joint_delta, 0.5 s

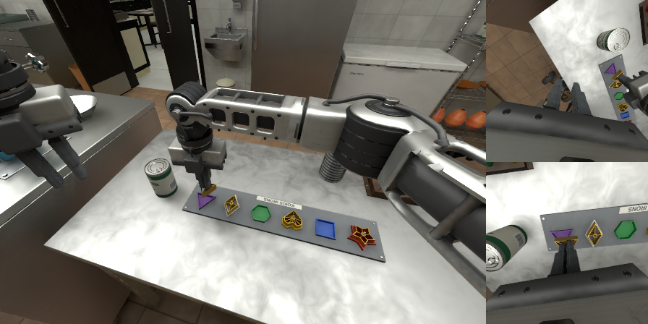R joints 85 -9 -90 65 -95 89 -100, 437 115 84, 0 0 -100, -10 -100 0, 3. L joints 131 73 -109 127 111 -99 90, 315 285 233, 0 0 -100, 59 -81 0, 20. Torso joints 256. Base. Head 3 43. Camera 123 4 451, 73 4 -68, 5 -100 0

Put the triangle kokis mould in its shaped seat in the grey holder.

R490474490469490487502497 L500501500500500500500500 B500500500
